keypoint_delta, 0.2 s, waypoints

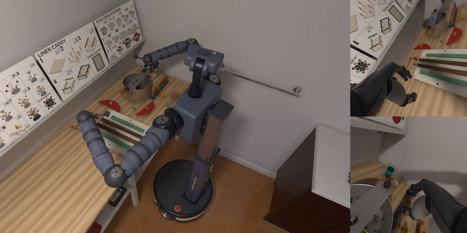R -119 1037 1383, -4 99 10, 30 -8 95, 20, tips 15 29 124, 24 64 125, 5 65 125, -10 43 56, -22 42 51. L -391 967 749, 0 100 0, 39 0 -92, 41, tips 16 -19 124, 24 -75 125, 6 -75 125, -10 -41 66, -21 -39 60. Base. Camera 2090, 5 75 66, 100 -7 0

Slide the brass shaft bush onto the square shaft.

R465489485503499511486501486t502522493i498489496m500488495r500500500l500500500 L500500500502500496498500504t500500500i499499499m500500500r500500499l501500499 B500500500
